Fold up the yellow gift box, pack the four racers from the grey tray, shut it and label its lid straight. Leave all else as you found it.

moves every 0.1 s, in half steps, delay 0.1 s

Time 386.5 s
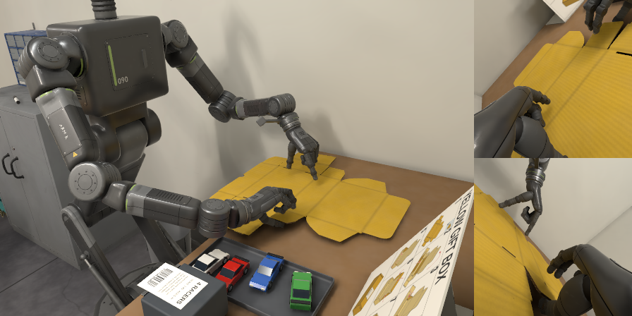C524 R523639464566571524551434555040t515520624i524574625m506575625r490540567l479539560e408603454 L543638524503600497442504581072t515512623i515394624m506457575r490460566l479461560e482605603

R525464530488506518500e508472465 L510544487
R535448544482508524500e519456449 L499536497
R535448552482508524500e534444448
R539462554485508524500t501502500e551444466 Lt500497501
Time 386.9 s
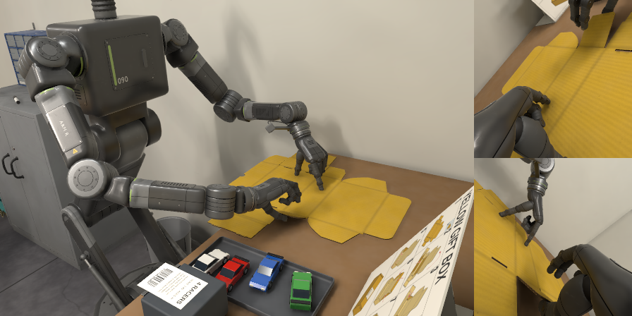C524 R527634468560578517558443558043t514517625i524574625m506575625r490540567l479539560e410599449 L548644519500600499450502587075t515515622i515394624m506457575r490460566l479461560e485604598

R543474558486508522500t501503500 Lt500496501
R547492560489506519500
R545508559490506517500t501504499 Lt501495502
R539524554492504514500 Lt501494502
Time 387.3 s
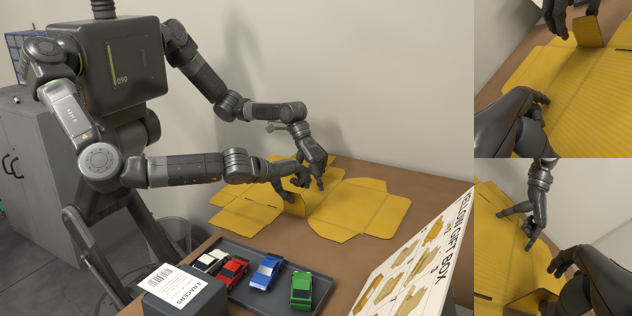C524 R535629479549587506568458560042t514517625i524574625m506575625r490540567l479539560e421589446 L548644519501600499450501587075t515515622i515394623m506457575r490460566l479461560e486604598

R534534546491504511500t501503499 Lt501493502
R525544537t502503500 Lt501493502i501501500
R519546527
R510536515 Lt501492502
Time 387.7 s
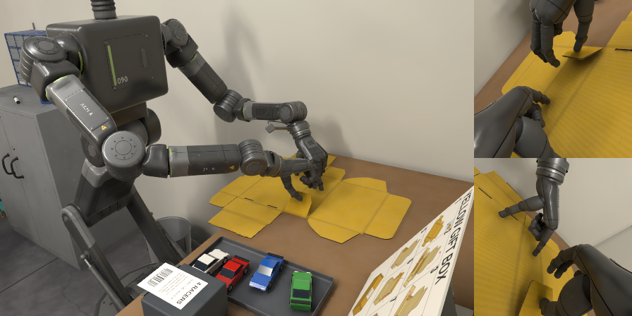C524 R541635488542591501573466560040t515520624i524574625m506575625r490540567l479539560e430587455 L548644519500600499450501587075t515515622i515394623m506457575r490460566l479461560e486604598

R505516507 Lt500492503
Rt502500501 Li500503501
Lt501492502i500505501
R500512500 Li500506502
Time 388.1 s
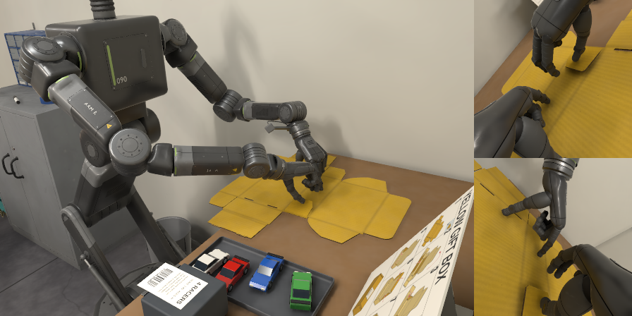C524 R542638490542591500573466560039t514521624i524574625m506575625r490540567l479539560e432588459 L548644520500600499450501587073t514513623i515394623m506457575r490460566l479461560e486604598

Rt503499501 Lt502492502i501507502
Rt504499501 Li501509503
Lt502491503i501510503
Lt502492502i501511503
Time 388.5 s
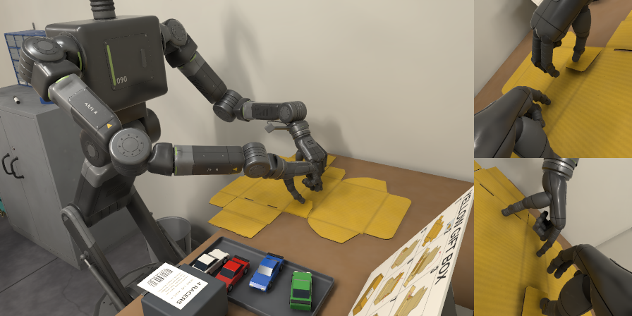C524 R542638490542591500573467560039t514520624i524574625m506575625r490540567l479539560e432588459 L548644520501600499450501587073t515514622i516396624m506457575r490460566l479461560e486604598

Rt505499500 Lt501493501i500511503
Lt501494501i500511503
hold
Li500510502
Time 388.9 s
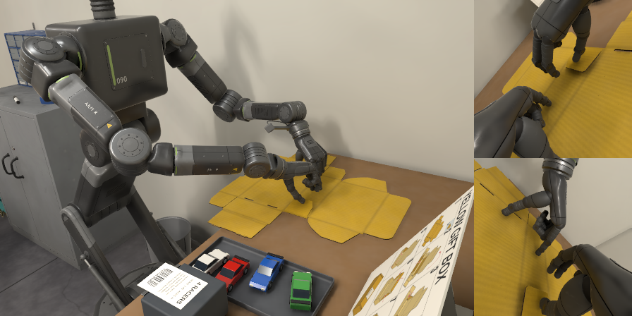C524 R543638490542591500573467560039t514520624i524574625m506575625r490540567l479539560e432587459 L548643520501600498451502587071t515514622i516399625m506457575r490460566l479461560e486604598

R498512499502500501500t505499501
Rt505498501
Rt506498501 Li500508502
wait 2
Rt506497501
Lt502494501
Li501507501
hold
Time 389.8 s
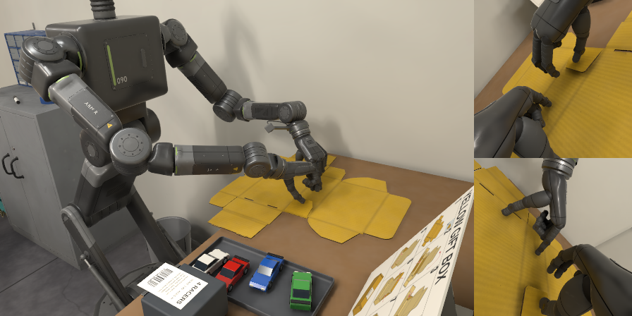C524 R543638489541591500573467560039t514520624i524574625m506575625r490540567l479539560e432587459 L548643519501600498451502587070t515513622i515400625m506457575r490460566l479461560e486604598

Rt506497501 Li500506501
hold
R497490498 Li500507502
R497454494
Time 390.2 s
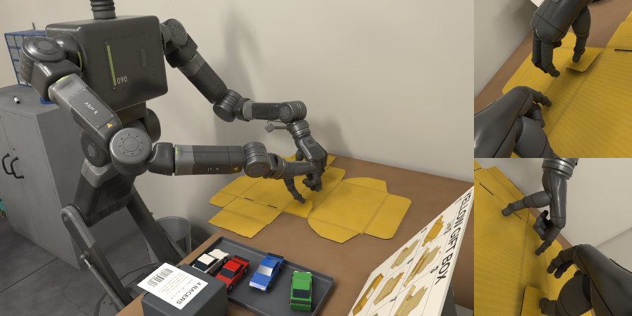C524 R543638489541591500573467560039t515520625i524574625m506575625r490540567l479539560e432587459 L548643520501600499451502587069t515512622i515400625m506457575r490460566l479461560e486604598

R491414483t505496500 Li500508502
R482392471501500498500t501499500
R458410486495496497500t496501499 Lt500494501
R433442518488492493500t495503499 Li499507501
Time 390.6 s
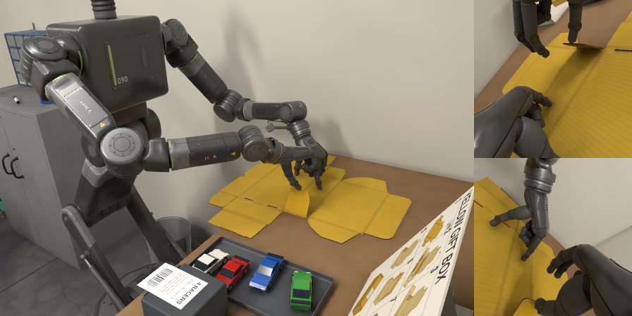C524 R540623487542591500573467560043t520517625i524574625m506575625r490540567l479539560e430585451 L548643520501600498451502587069t516513622i516400626m506457575r490460566l479461560e486604598

R412480552483490493500
R403496567480488491500t498501500 Li500506501
R403502572478488490500
R402504574478488490500 Li500506501
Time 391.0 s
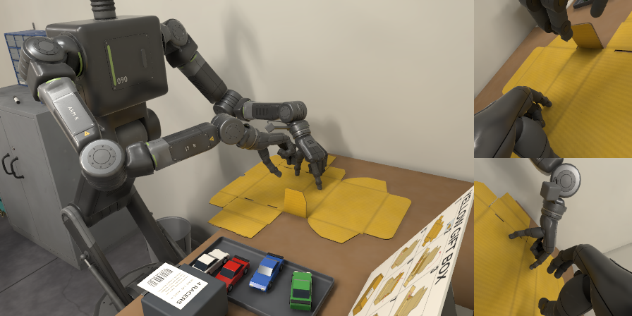C524 R526618494546589494568470567040t516519624i524574625m506575625r490540567l479539560e420588445 L548643519501600498451502587069t515512622i515401625m506457575r490460566l479461560e486604598

R407508577478488490500
R414512580478488490500 Lt500495501
R426524587478488490500 Li500507501
R438536596478490490500 Li500508502
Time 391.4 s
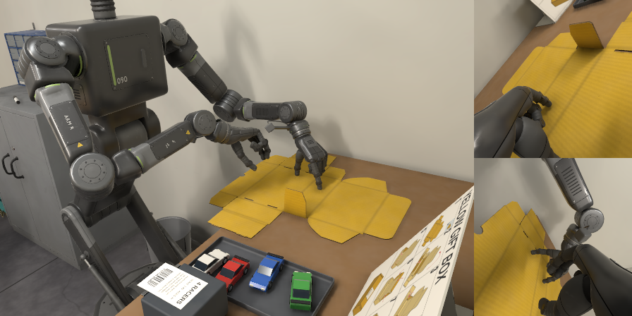C524 R507620510554583484559477577040t515519624i524574625m506575625r490540567l479539560e411597447 L548643519501600498451502587069t515512622i515400625m506457575r490460566l479461560e486604598

R454546600479492488500
R464552601480492487500e488544576 Li500508502
R471556601482494488500
R471558601481494489500
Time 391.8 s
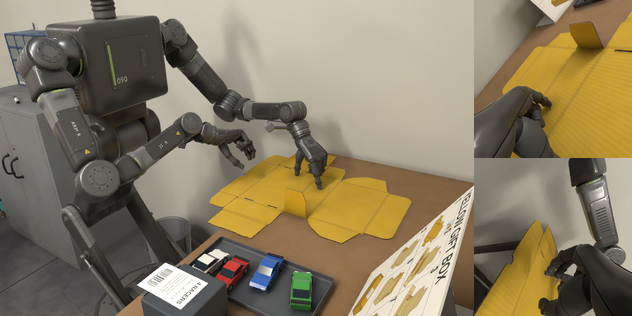C524 R499627526560577477554482582040t515519624i524574625m506575625r490540567l479539560e407606459 L548643519501600498451502587068t515512622i515401625m506457575r490460566l479461560e486604598

R473562597481494489500 Lt500495501
R478568593480494487500
R492584571483494486500
R507600545487496486500
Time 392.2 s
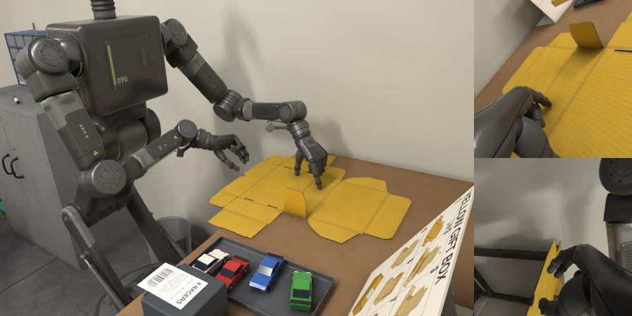C524 R494638545567568470550489586040t515519624i524574625m506575625r490540567l479539560e404613476 L548643519501600498451502587068t515512622i515401625m506457575r490460566l479461560e486604598

R514586517492498489500 Lt500496501
R510548503
R505514496499500497500
Lt500496500
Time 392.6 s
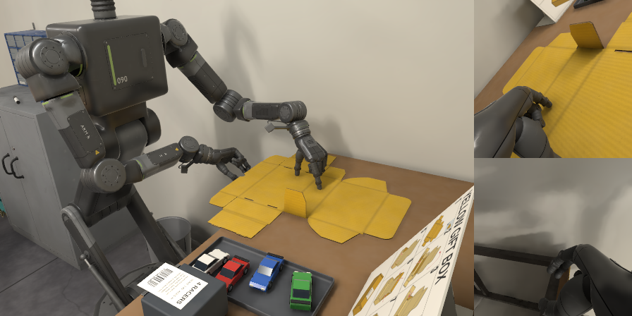C524 R496653551572561467548491587040t515519624i524574625m506575625r490540567l479539560e401615486 L548643519501600498451502587067t515512623i515402626m506457575r490460566l479461560e486604598

hold
hold
Lt500495501
Li500506501
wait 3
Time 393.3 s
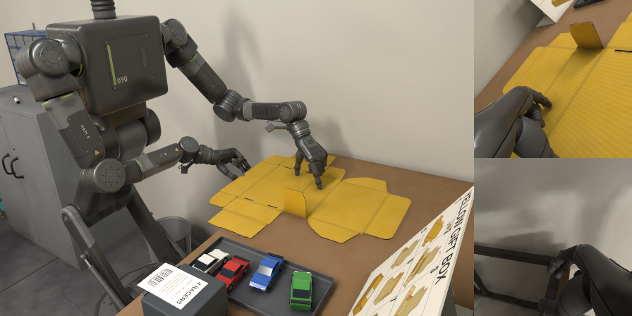C524 R496653551572561467548491587040t515519624i524574625m506575625r490540567l479539560e401615486 L548643519501600498451502587068t515512622i515401625m506457575r490460566l479461560e486604598

R525502484496500495500e516494493
R544500470494500490500
R543480469492500486500
R524456481492500489500 Li501507502
R513436489
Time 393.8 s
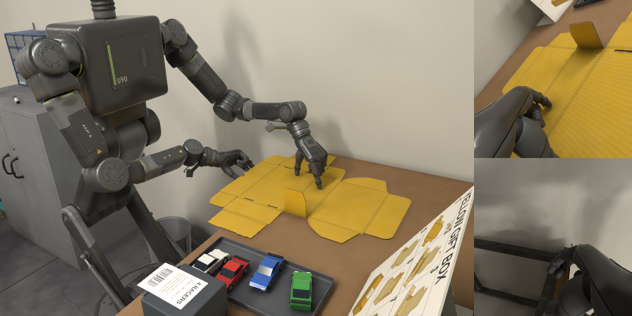C524 R501653547575556465547492588040t515519624i524574625m506575625r490540567l479539560e404614484 L548643520501600498451502587067t515511622i515401625m506457575r490460566l479461560e486604598

R516432488497500496500
R523434483e538480469
R530440480m499499501e551472462 Li500505501
R538450473e551470462 Li500504500
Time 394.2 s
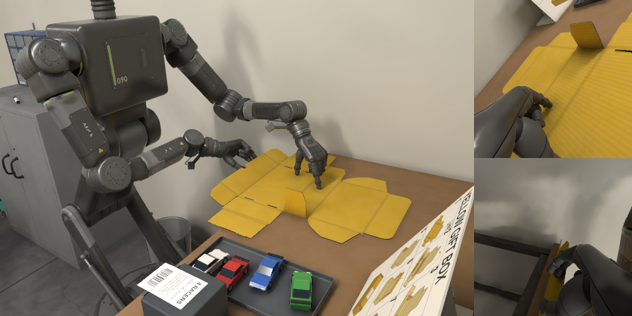C524 R504641545577552463547493588040t515519624i524574625m507575625r490540567l479539560e407612480 L548643520500600499450501587067t515511622i516403626m506457575r490460566l479461560e486603598

R543460469e541474472 Li500503500
R550472464 Li500502500
R554482461
R555492459m498500500e535472478
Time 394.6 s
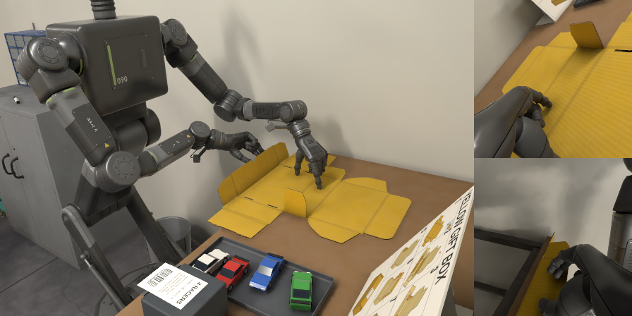C524 R511634541577553463547493588040t516519624i524574625m507574626r490540567l479539560e415607475 L548643520500600499450501587067t515511622i515402626m506457575r490460566l479461560e486603598

R554502461e541466475
R551514462t494501500m500501500e534470480 Li501505501
R544520467
R530518475t494500499 Li501505501
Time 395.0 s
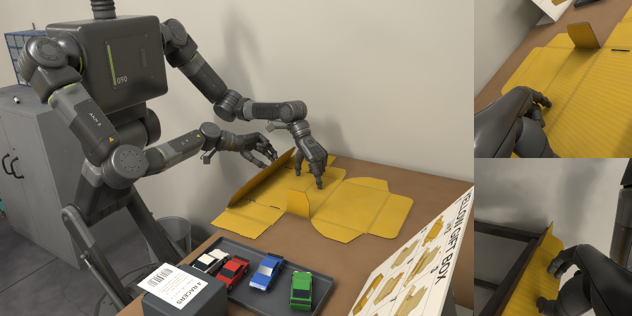C524 R519634535577552463547493588040t518519624i524574625m505574626r490540567l479539560e422602471 L548643520501600499450501587065t514509623i515401625m506457575r490460566l479461560e486603598

R516510484t495499499 Lt501498500
Rt496499500 Lt502499500i501505501
hold
Rt499498501 Lt503499501
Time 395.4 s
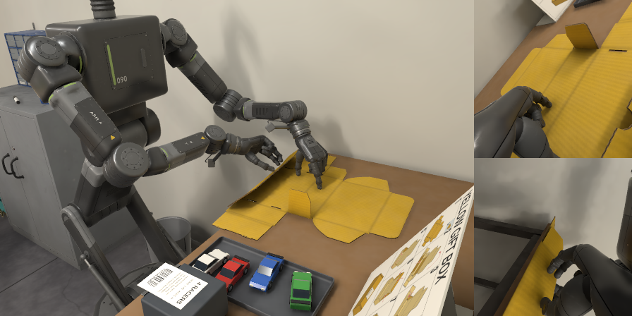C524 R522635533577552463547493588039t514521623i524574625m506575626r490540567l479539560e423601471 L548643520501600499450501587063t514508623i515402625m506457575r490460566l479461560e486603598

Li501506502
R493500501t501497501 Lt504499501i502506502
R466488520t502497501 Lt504499500
R439490539t503496501
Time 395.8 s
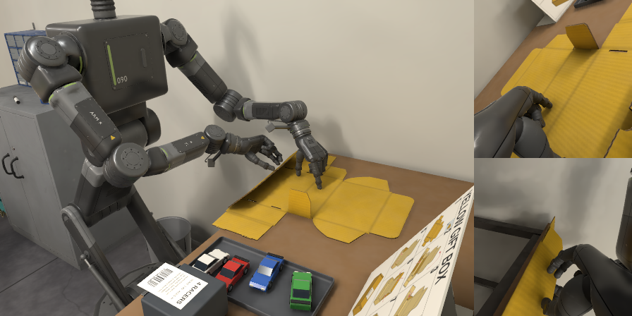C524 R522635533577552463547493588038t512521624i524574625m506575626r490540567l479539560e423601471 L549643519501600499450502587063t514508623i515404626m506457575r490460566l479461560e486603598

R422504550t504497501 Li501503500
R415516530504498500500
R413514493513496501500t501500500e434526463 Li500502500
R412508449522494498500t500502499e417514422
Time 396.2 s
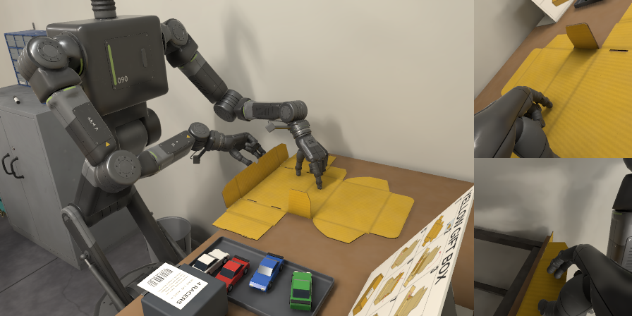C524 R507635540577553465546491588043t515517625i524574625m506575626r490540567l479539560e416607473 L549643520501600498450502587064t515508623i516403626m506457575r490460566l479461560e486603598

R416502417526492498500 Lt504499501
R419498402530490499500
R420494396530490499500
R419496395530490499500 Lt504499500i501503501
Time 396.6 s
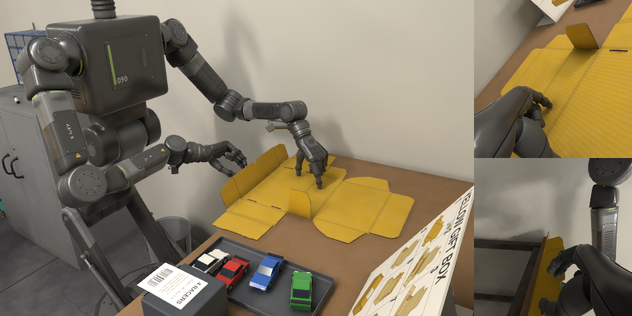C524 R491636526579557479541475588040t515519624i524574625m506575626r490540567l479539560e398608456 L549643519501600498451502587064t515509623i516404626m506457575r490460566l479461560e486603598

R419496395530490499500
R436498417524492497500 Lt504500500
R464498453514496499500 Lt504500500
hold
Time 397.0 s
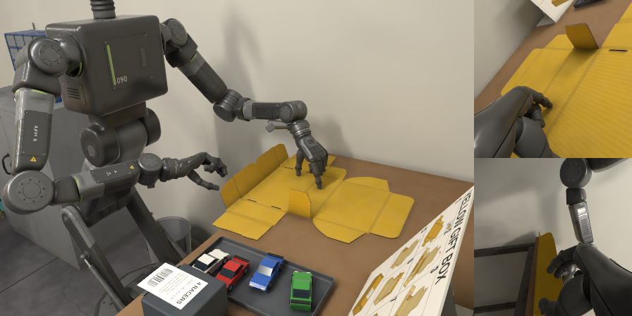C524 R477635510581559494536460584040t515519624i524574625m506575626r490540567l479539560e374602442 L549643519501600498451502587064t515509623i515404626m506457575r490460566l479461560e486603598

R503500499 Li501502500
hold
Li500501500
hold
R504500497 Li500502501
R505500498
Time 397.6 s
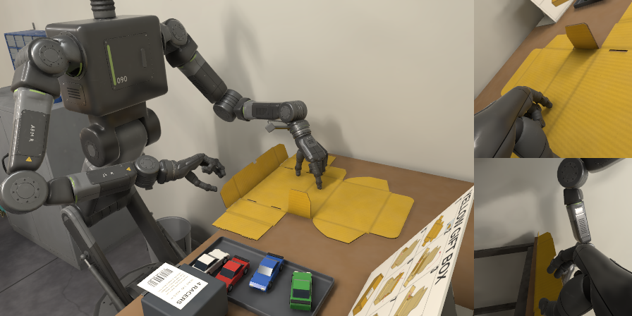C524 R476635509581559494536459584040t515519624i524574625m506575626r490540567l479539560e371602441 L548643519501600498451502587064t515509623i516403626m506457575r490460566l479461560e486603598

hold
hold
Li501501500
hold
Li501500500
hold
Li500499500
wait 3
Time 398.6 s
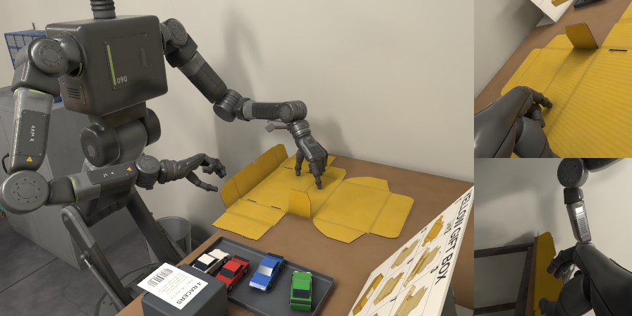C524 R477635509581559494536459584040t515519624i524574625m506575626r490540567l479539560e372602441 L548643519501600499451502587064t515509623i515403626m506457575r490460566l479461560e486603598

Li500499499
Li500498499
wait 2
Li500499500
Li500500501
hold
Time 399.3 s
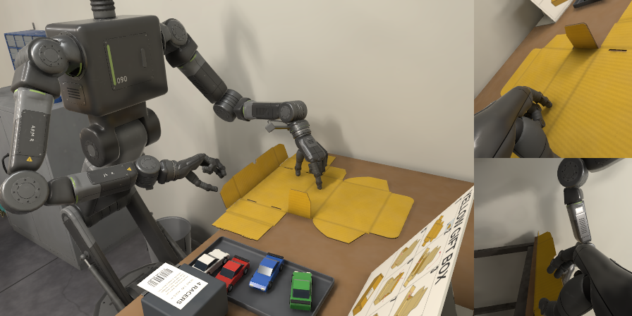C524 R477635509581559494536459584040t515519624i524574625m506575626r490540567l479539560e372602441 L548643519501600499451502587064t515508623i515402625m506457575r490460566l479461560e486603598

hold
Li500500499
Li500498499
Li500496498
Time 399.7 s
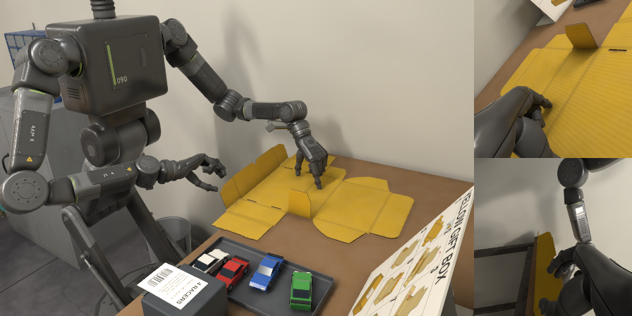C524 R477635509581559494536459584040t515519624i524574625m506575626r490540567l479539560e372602441 L548643519501600499451501587064t515509623i515404626m506457575r490460566l479461560e486603598

Li500493498
Li500492497
Li500490497
Li500490496
Li500491497
